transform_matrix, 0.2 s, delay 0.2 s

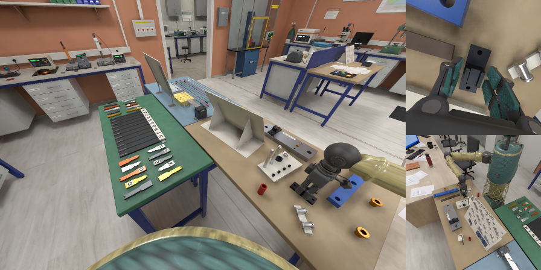R 559 -315 37, 0 0 -100, -80 60 0, 50. Base. Camera 130 26 616, 72 24 -65, 32 -95 0
matrix: -0.602 -0.798 0.000 0.559 -0.798 0.602 0.004 -0.315 -0.003 0.003 -1.000 0.037; gripper: 0.050
base: 0.000 0.000 0.000

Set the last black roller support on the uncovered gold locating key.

matrix: -0.602 -0.798 0.003 0.559 -0.798 0.602 0.004 -0.314 -0.005 0.000 -1.000 0.037; gripper: 0.010
